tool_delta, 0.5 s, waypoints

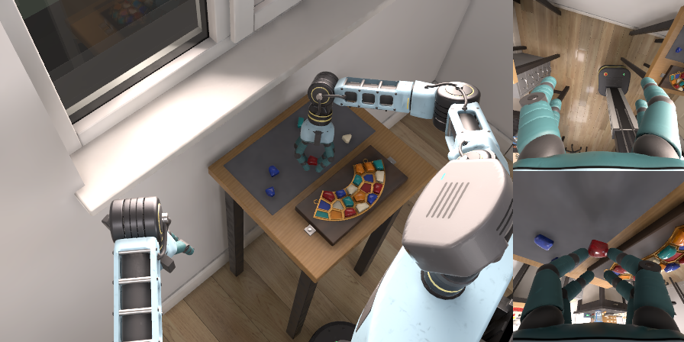R 171 1303 757, -4 92 -40, 99 0 -12, 24, tips 19 -21 131, 19 19 131, -19 15 130, -19 -14 129. L -157 977 341, 0 100 0, 58 0 81, 112, tips 19 66 131, 19 -66 131, -19 -66 131, -19 66 131. Base. Camera 1366, 2 87 49, 100 -2 0

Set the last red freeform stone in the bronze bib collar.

R482578506469499430485t500502499i500495499m500500500r500500500 B500500500
